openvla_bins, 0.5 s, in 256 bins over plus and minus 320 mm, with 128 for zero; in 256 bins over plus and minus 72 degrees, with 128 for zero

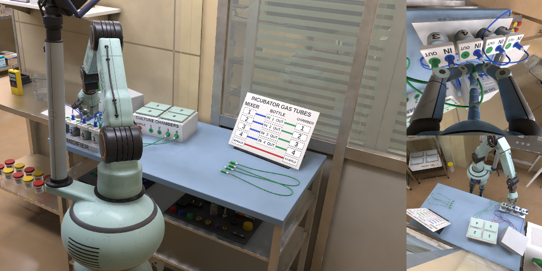R -527 -104 1916, -25 60 76, -43 -77 47, 7, tips 0 -13 145, 10 5 145, -10 5 146. Base. Camera 897, 5 -91 -42

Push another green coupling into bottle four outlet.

128 132 131 125 128 127 18 128 128 128 128 128 128 128 128 128 128 128 128
